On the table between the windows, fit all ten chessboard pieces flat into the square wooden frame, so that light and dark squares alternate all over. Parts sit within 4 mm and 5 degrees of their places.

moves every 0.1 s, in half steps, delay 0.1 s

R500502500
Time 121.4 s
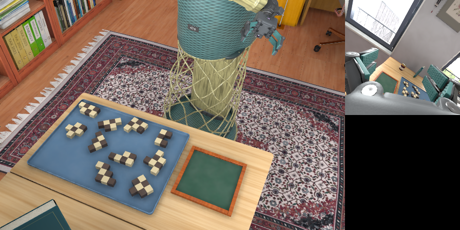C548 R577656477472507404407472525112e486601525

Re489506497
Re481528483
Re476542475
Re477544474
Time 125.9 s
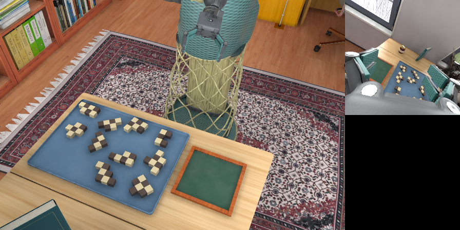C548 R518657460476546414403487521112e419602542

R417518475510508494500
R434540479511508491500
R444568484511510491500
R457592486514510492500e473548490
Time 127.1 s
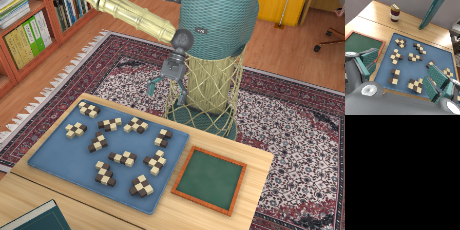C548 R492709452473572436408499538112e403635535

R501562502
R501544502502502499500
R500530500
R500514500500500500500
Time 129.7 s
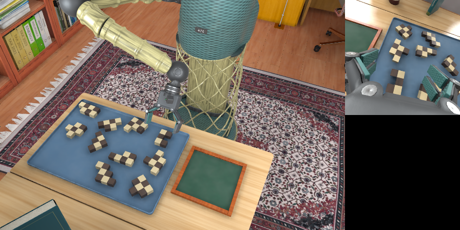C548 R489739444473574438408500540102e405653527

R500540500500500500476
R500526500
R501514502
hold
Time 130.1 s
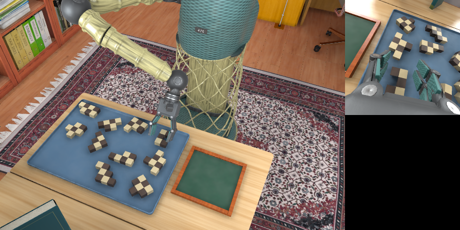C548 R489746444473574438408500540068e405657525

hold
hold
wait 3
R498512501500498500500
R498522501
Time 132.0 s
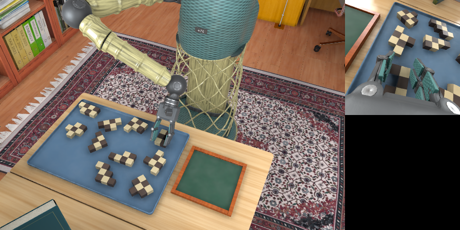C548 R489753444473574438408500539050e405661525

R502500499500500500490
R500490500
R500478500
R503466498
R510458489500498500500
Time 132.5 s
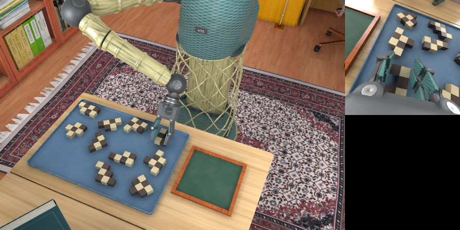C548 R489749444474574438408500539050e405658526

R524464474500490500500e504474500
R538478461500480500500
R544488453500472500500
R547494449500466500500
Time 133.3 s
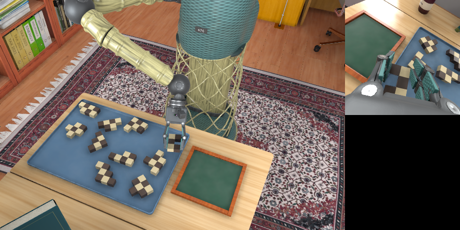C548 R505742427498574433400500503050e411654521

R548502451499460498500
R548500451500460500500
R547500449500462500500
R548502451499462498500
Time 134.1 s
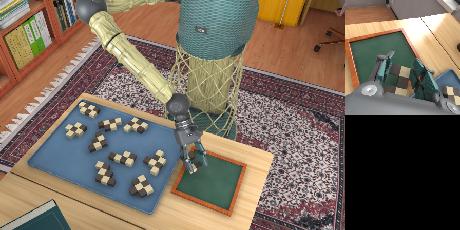C548 R525742405535574443415500448050e428647510

R537500460500470500500
R535502461500470500500
R538504461499470498500
R541504459499468498500
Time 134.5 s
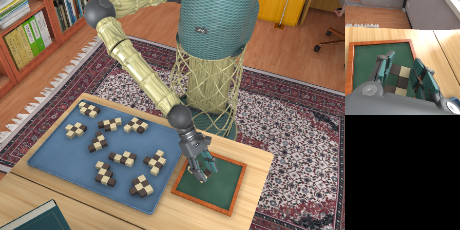C548 R534742396547574453429500430050e432659505

R545502455497466499500
R545502455497464499500
R542504457497468499500
R538506459498476501500
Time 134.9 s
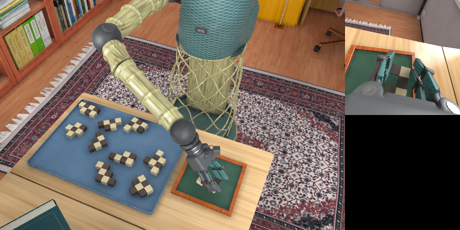C548 R543742386558574466449501414050e441680500

R538506461498482501500
R531508470500490500500
R521510481500496500500
R508510490
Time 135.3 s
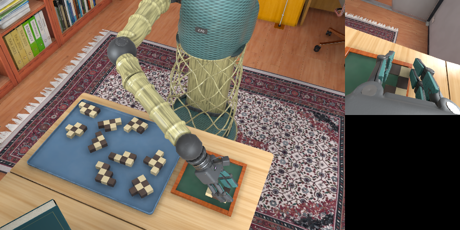C548 R550743379562574474460501408050e453687496

R502510496
R500510500
R500508500
R500506500
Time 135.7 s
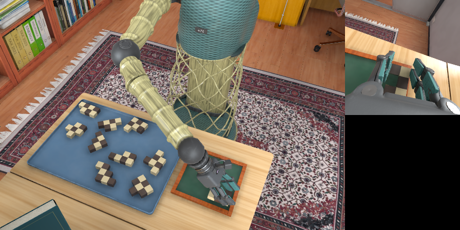C548 R551745378562574473460500408050e454688495

R500506500
R500506500
R500506500
hold
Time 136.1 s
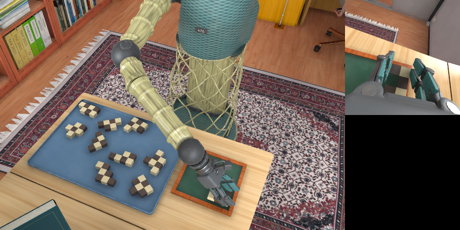C548 R551746378562574473460500408050e454688495

hold
hold
R503502501499500503500
R504502500500500504500
R506502499502500508500
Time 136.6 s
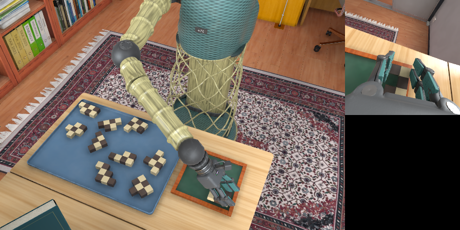C548 R551746378561575473460500408050e455687495

R506500499503500510500
R506500499504500507500
R504502500503500505500
hold
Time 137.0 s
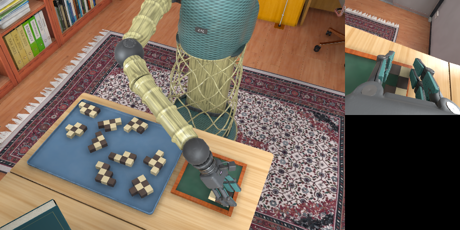C548 R552746378557578475460500408050e458685494

hold
hold
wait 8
R501508502
R501516502
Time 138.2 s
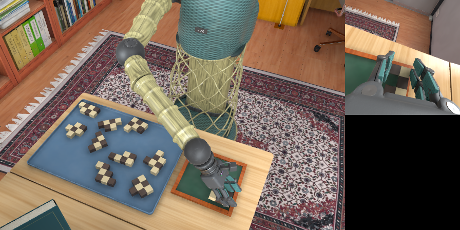C548 R552746378556579475460500408050e459685494

R500518500
R500514500
R500514500
R500518500
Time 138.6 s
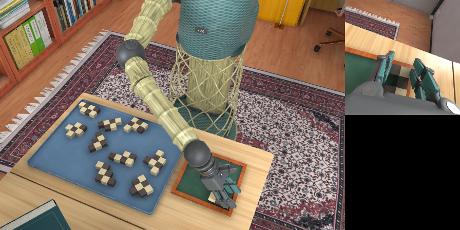C548 R552750378556579476460500408050e459687494

R501514497
R501508497
R501504497
R502502496
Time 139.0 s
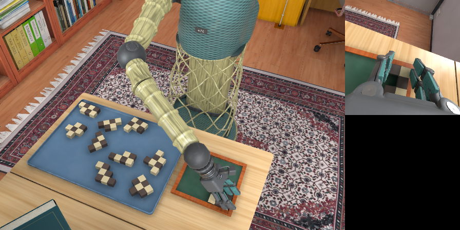C548 R552752377556579475460500408050e460688494

R502502496
hold
hold
R497502499500502500510
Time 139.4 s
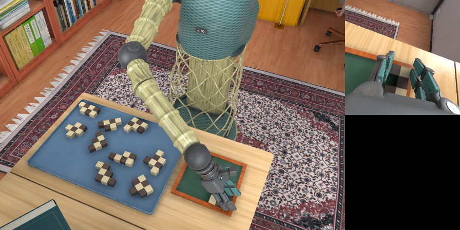C548 R553752377556579475460500408050e461688493

R500502500500500500509
R500502500
hold
R500500500
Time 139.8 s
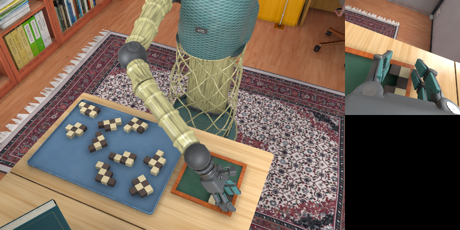C548 R553752377556579475460500408059e461688493

R500490500
R498478501500502500534
R491462505
R480452510500502500500
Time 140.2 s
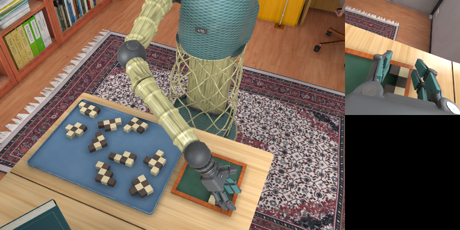C548 R552747377556579475459500409070e459685494

R458456520500506500500
R436470533500512500500e416444527
R418484542500518500500
R407494548499524498500
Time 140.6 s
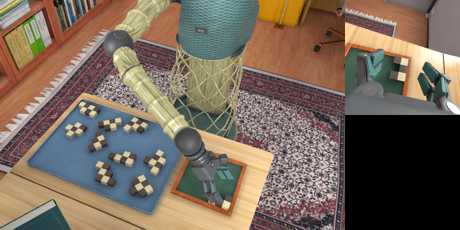C548 R539740384553579469451499413093e442675499

R404500550501528497500
R403500548501530497500
R405500547500530500500
R407502548500528500500
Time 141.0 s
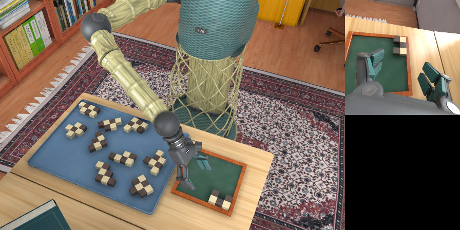C548 R518739394546578457433499426093e422663511

R406502549500528500500e440422556
R405502547502530499500e449420556
R405500547502530499500
R406502549500530500500
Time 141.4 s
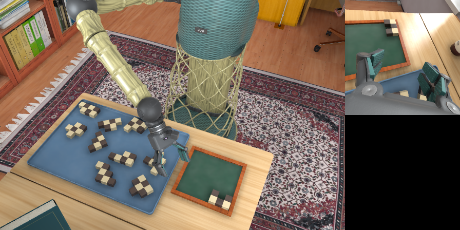C548 R497739405536577448418500443093e410648523

R406502549500530500500
R407502548500530500500
R405504547500530500500e444484566
R405504547500530500500e436500573
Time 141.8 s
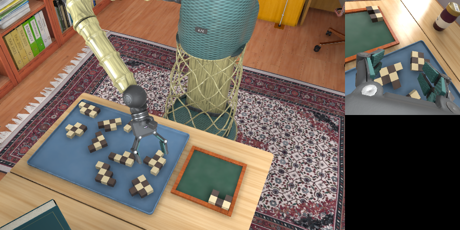C548 R476739416524576440407500463093e400641536

R406504549500530500500
R407502548498530501500
R409502547498530501500
R406502549500532500500
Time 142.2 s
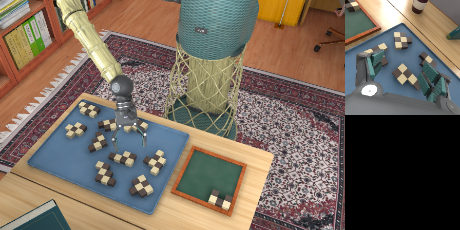C548 R455739427510575435401500486093e387644552

R406502549500530500500
R406502549498530501500
R407502548498530501500
R405502547498532501500
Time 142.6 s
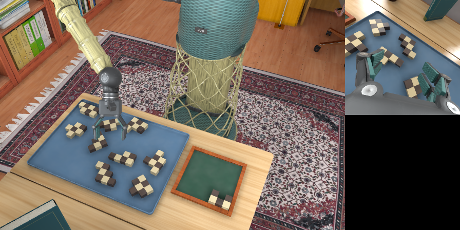C548 R434739438495575434400501509093e378648568

R407502548499530503500
R406502549501530502500e474510566
R407502548500530500500
R407504548498528501500
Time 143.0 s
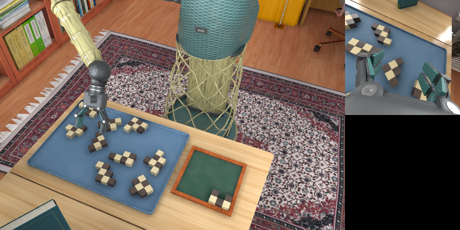C548 R413739449479574436405501531093e372651583

R414508544499522503500
R426514537501518502500
R445522528
R461530521500506500500
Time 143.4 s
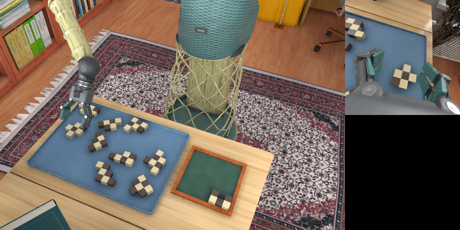C548 R397742458471574439410500543093e369654594

R478530513
R493524504
R500514500
hold
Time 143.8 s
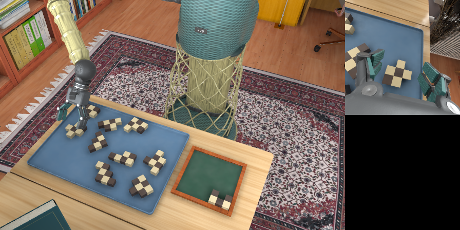C548 R393747459470574439411500545093e368657595

hold
hold
hold
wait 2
R499512498
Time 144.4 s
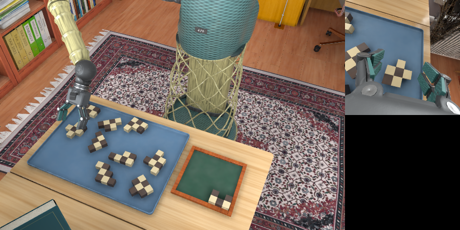C548 R394747459470574439411500545093e368657595

R498524497
R499530498
R502526499
R503520501
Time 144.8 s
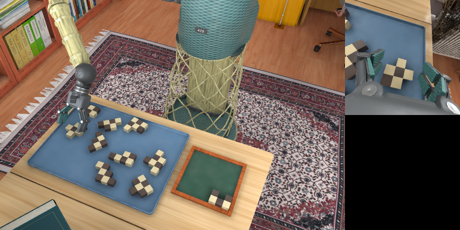C548 R393752459470574440411500545093e368659593

R502514499
hold
hold
R501500502498500501460
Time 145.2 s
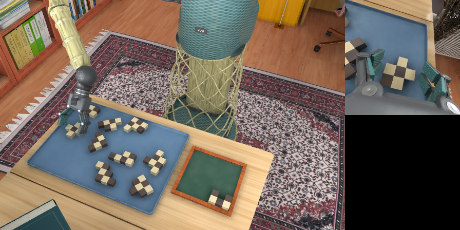C548 R393754459470574439411500545093e368660592

R501502502500500500460
R502502499500500500460
R502502499500500500490
R502500499500500500490
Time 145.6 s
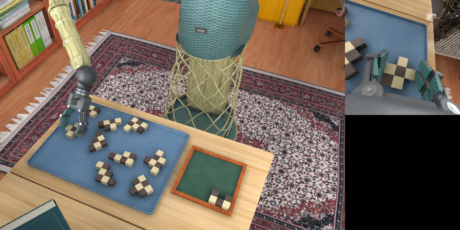C548 R393754459470574439411500545076e368660592

R501490502500500500490
R502476499
R507460496
R515452494
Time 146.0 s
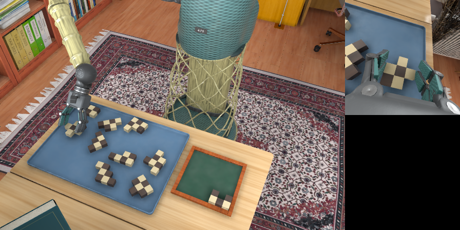C548 R394749459470574439410500545076e368657594

R536458483
R561472473
R583486463e519482438
R594496458e523486426
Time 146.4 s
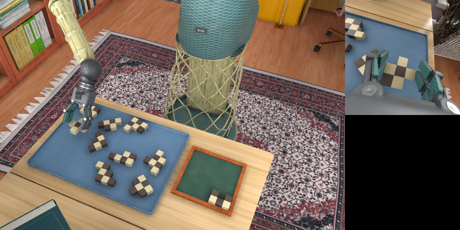C548 R406742453470574439410500545076e371653585

R599498455
R599500455500498500500
R601500454
R600502457500498500500
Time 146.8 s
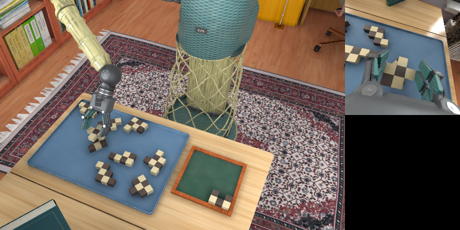C548 R427741443470574439410500544076e378651565

R597502456
R601502454
R602502456500498500500
R602502456
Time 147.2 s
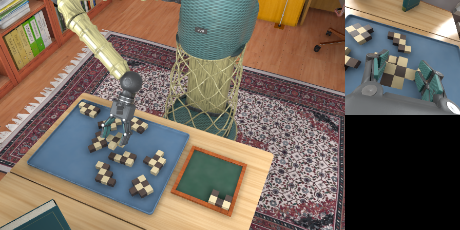C548 R449741433471574439410500543076e390650546

R600502457e557498427
R599500455
R599500455498498501500
R599502455
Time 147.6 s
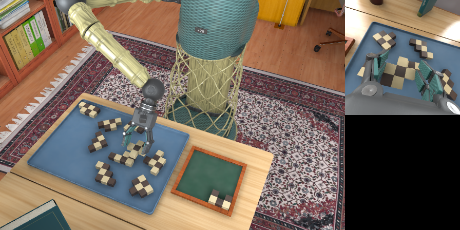C548 R471741423471574439410500543076e404651529

R600502457
R600500457
R599500455500498500500
R601502454
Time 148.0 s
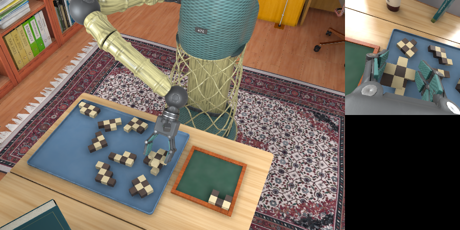C548 R493741413471574439409500542076e421653514

R597502456
R600500457497498499500
R600500457
R600502457
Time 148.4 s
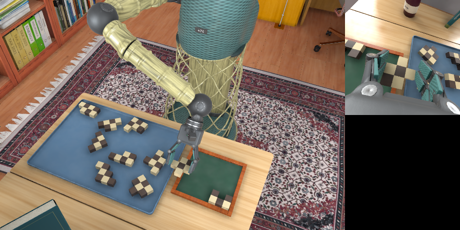C548 R514741403472573438409500541076e439655502

R599502455500498500500
R599500455
R592500459
R582502465
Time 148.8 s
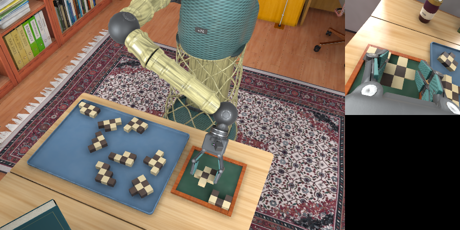C548 R536741394472574439409500541076e460659494

R569504471
R556506476
R536508483
R522510489
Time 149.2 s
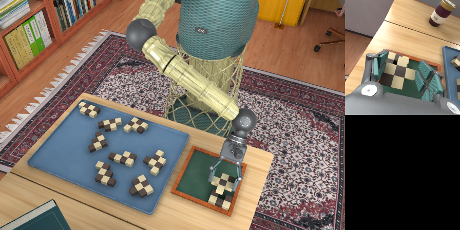C548 R548742388472574438409500541076e473663491

R509510495
R503510498
R501510502
R501508502
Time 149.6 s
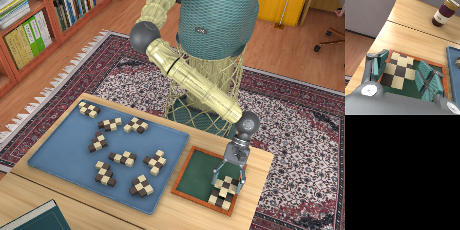C548 R549744387472573438409500541076e474664490

R500506500
R500506500
hold
R500504500
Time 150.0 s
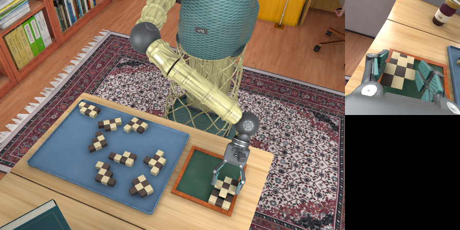C548 R549745387472573438409500541076e474665490

hold
hold
hold
R498506504
R497512507500498500500
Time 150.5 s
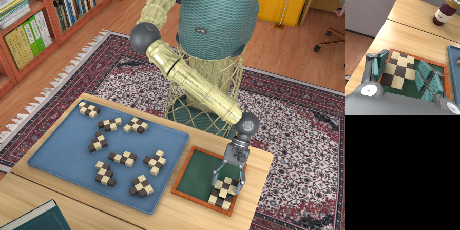C548 R549746388472573438409500541076e474665490

R498514504
R498510501
R500506500
hold
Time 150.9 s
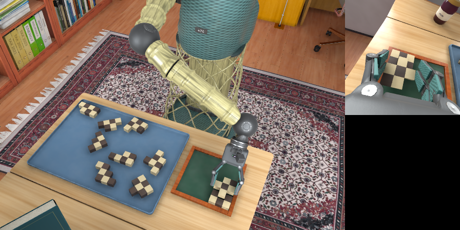C548 R549748388473573438408500540076e473666490

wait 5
R501504502
R503506501
R503508501
R500510500
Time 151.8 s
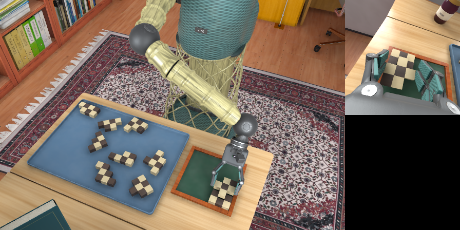C548 R549748388473574438408500540076e474667490

R500508500
hold
hold
hold
hold
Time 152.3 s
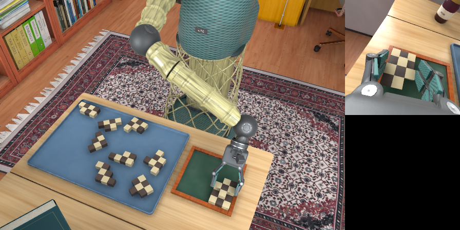C548 R549749388473573438408500540076e474667490

R500504500
R500508500
R497508499
hold
R497504499
